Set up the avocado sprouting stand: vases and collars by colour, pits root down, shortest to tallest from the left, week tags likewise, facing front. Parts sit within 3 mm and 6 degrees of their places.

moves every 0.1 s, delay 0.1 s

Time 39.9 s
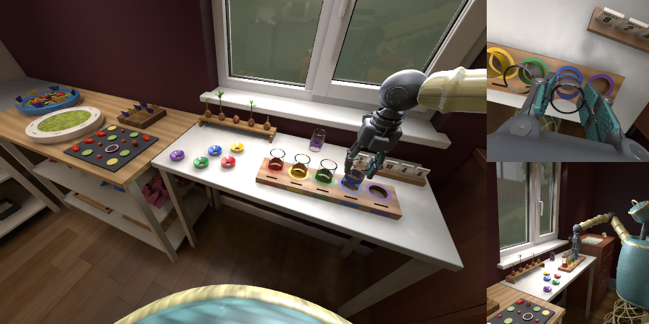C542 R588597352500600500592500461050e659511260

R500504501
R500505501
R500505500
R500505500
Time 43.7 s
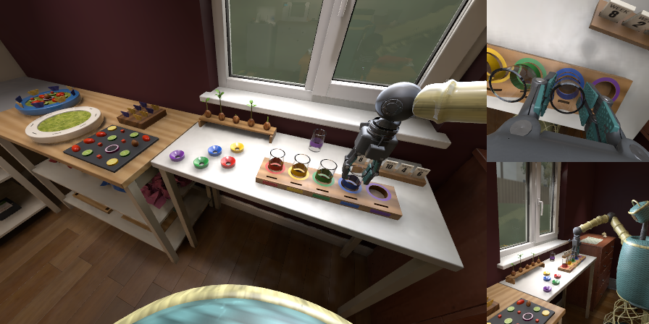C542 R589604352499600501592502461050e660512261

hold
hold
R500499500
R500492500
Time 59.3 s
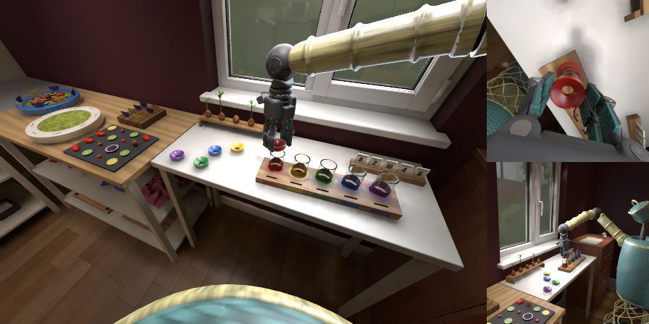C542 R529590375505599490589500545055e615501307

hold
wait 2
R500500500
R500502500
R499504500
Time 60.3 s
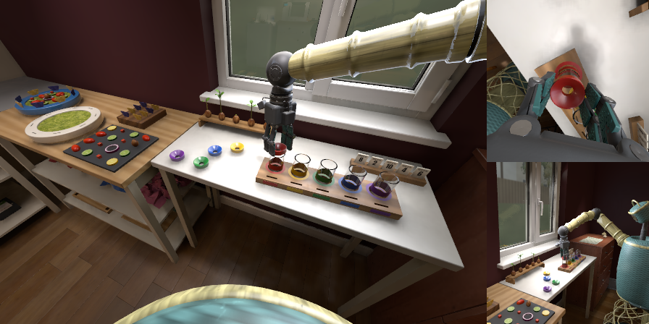C542 R529594375506599489589500545055e615502308

R500503500506500503500
R501503498508500504500
R501504498507500503500
R500505498503500502500e507504498
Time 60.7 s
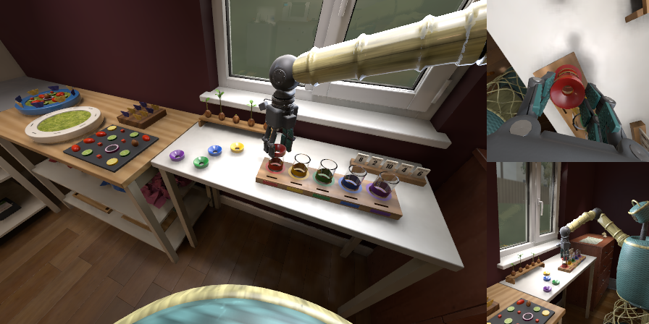C542 R529596375501600499589500545055e619502304

R499505500
R500500500500500500500
hold
hold
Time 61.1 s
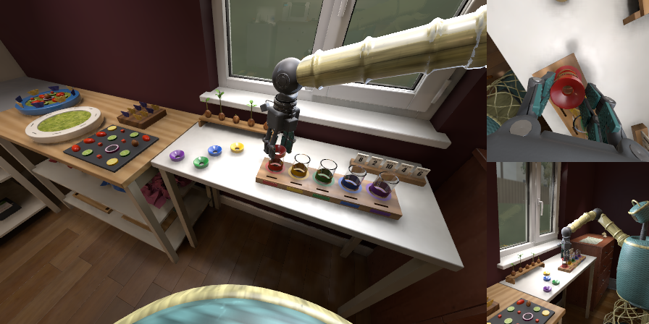C542 R529596374500600500589500545055e620503304

hold
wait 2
R499500500500500500517
hold
hold
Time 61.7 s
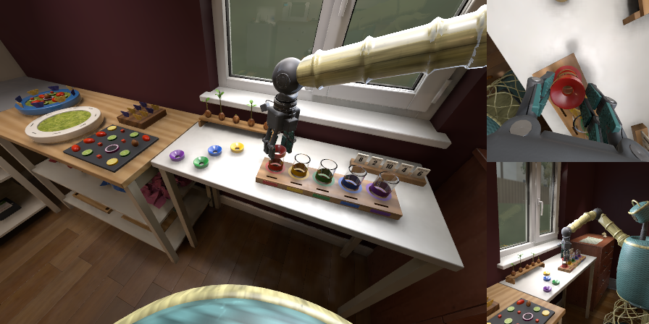C542 R529596374500600500589500545065e620502304

R500500500
hold
R499495500
R498487501
R493483506500501500500
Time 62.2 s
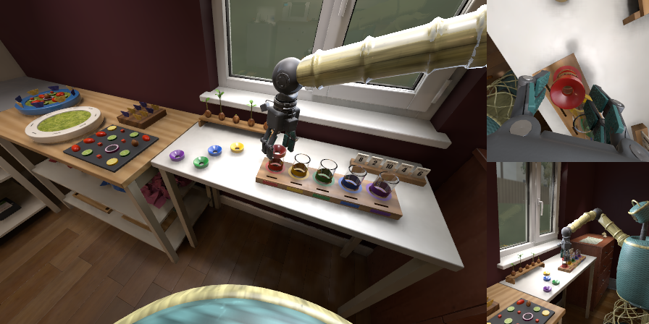C542 R529596374500600500589500545073e620502304

R485485514500502500500
R475493524500504500500e473499518
R466501530500506499505e464504527
R463510533500506499500
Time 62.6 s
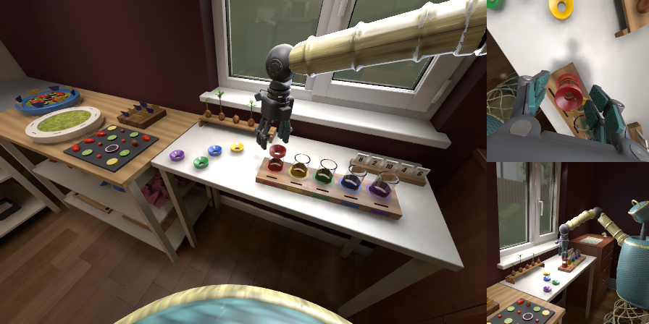C542 R523590380500600500591500542073e613500307

R463518533500506500500
R464523532501506501500e461516529
R466527532501505500500e463520529
R468529530501503500500e465522527
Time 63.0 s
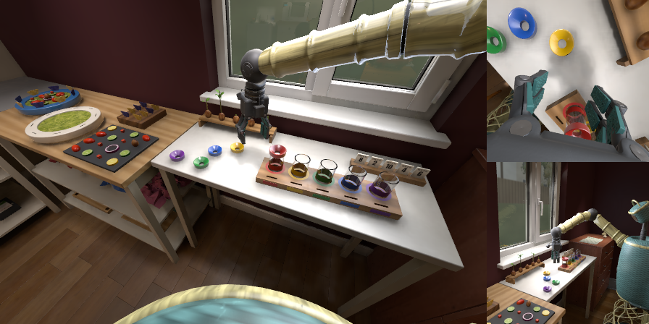C542 R507596395500600499594500533078e595505321

R471530527501502500500e467522524
R479529519501502500500e476520518
R488525511
R494516505501501501500
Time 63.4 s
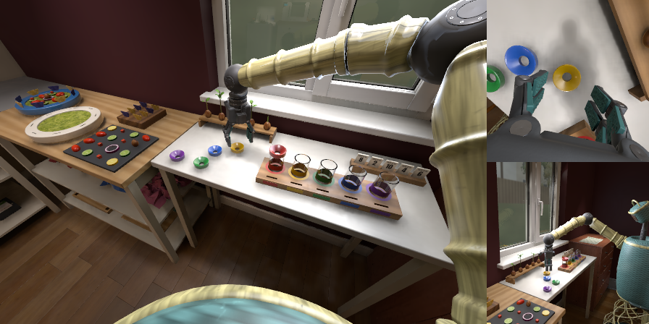C542 R495609406501600499596500529078e581515331

hold
hold
R501501500
R501507501
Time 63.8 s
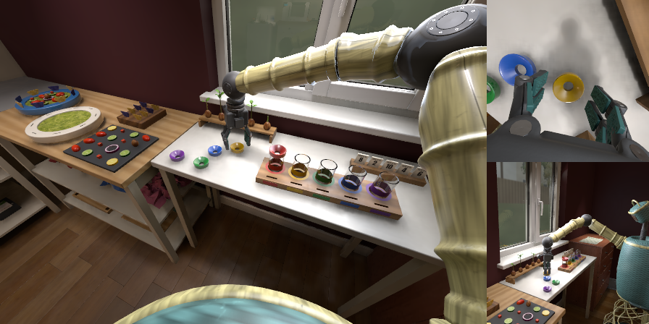C542 R494613407500600500596500529078e580517333

R501512501
R500511500
R500507500
R500503500
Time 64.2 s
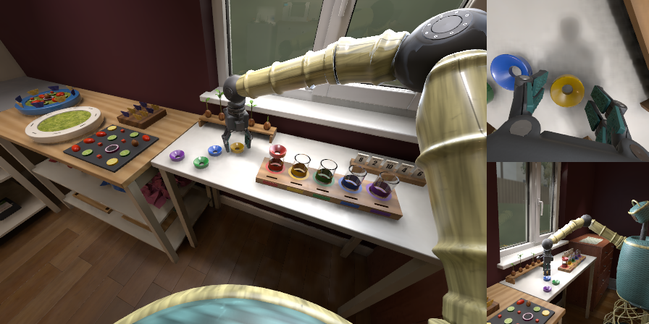C542 R494617407500600500596500529078e579518334

hold
R500500499500500500475
hold
R500500500
